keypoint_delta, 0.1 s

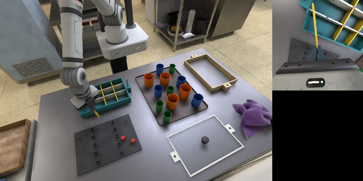R -250 555 360, 0 100 -1, 68 1 74, 3. Base. Camera 649, -5 76 65, 100 7 0

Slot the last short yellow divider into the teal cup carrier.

R478501548499500511499499495 B500500500
